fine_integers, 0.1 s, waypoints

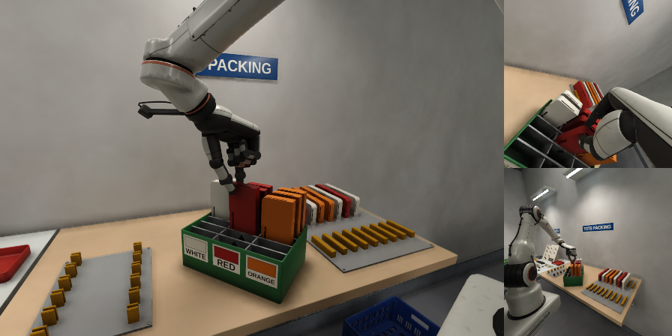R 612 59 212, -15 -16 -98, 35 -93 10, 4, tips 21 50 176, 22 85 178, 10 64 90, -15 61 80, -31 59 73. Base. Camera 146 399 395, 74 -63 -24, -64 -77 2
61157,5884,21187,29501,5160,-2649,353,2136,4951,17630,2207,8510,17802,952,6359,8953,-1468,6056,7987,-3112,5916,7270,0,0,0

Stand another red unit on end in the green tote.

61157,5884,19987,29551,5199,-2685,49,2432,7534,16729,2630,5920,16808,942,6360,8966,-1500,6090,7934,-3043,5913,7276,3,-5,0
